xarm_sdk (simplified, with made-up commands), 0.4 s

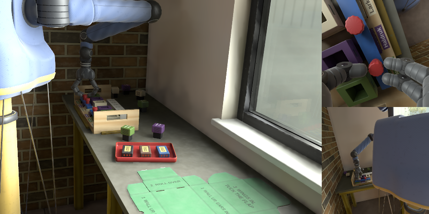R 585 -86 934, -1 1 -100, -25 97 1, 26, tips 0 -26 159, 15 23 160, -15 23 160. Base. Camera -1278 -1197 1518, 91 31 -28, 33 -94 6
arm.set_servo_cartesian([584.7, -85.5, 933.7, 179.3, -0.3, -165.6])
arm.set_gripper_position(146)
arm.move_thumb(0.0, -25.5, 158.6)
arm.move_index(15.2, 23.2, 160.3)
arm.move_middle(-15.2, 23.0, 160.2)
base.move(0.0, 0.0, 0.0)

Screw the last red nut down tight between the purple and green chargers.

arm.set_servo_cartesian([585.6, -84.8, 933.9, 179.4, -0.1, -122.3])
arm.set_gripper_position(145)
arm.move_thumb(0.0, -25.4, 158.6)
arm.move_index(15.2, 22.9, 160.3)
arm.move_middle(-15.2, 23.4, 160.3)
base.move(0.1, 0.1, 0.0)
